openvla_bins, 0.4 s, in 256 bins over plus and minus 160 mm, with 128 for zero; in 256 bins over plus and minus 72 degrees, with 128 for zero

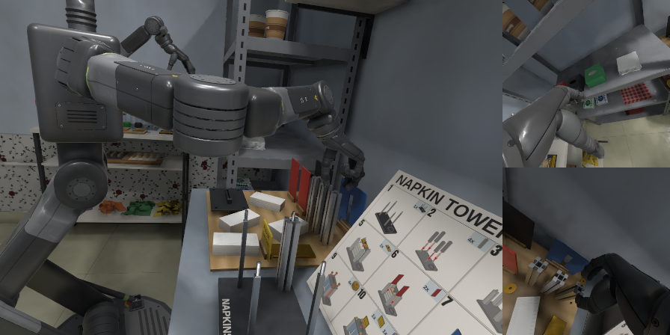R 217 40 673, -10 95 30, 98 4 19, 38, tips 15 20 124, 24 73 126, 6 73 125, -10 40 66, -22 39 59. L -323 -411 1211, -9 95 30, -88 6 -46, 96, tips 15 12 123, 21 -106 124, 4 -106 125, -13 -107 122, -28 -104 102. Base. Camera 399, 9 -95 -30

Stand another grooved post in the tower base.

127 128 127 128 128 128 102 128 128 128 128 128 128 128 128 128 128 128 128 128 128 128 128 128 128 128 128 128 255 128 128 128 128 128 128 128 128 128 128 128 128 128 128 128 128 128 128
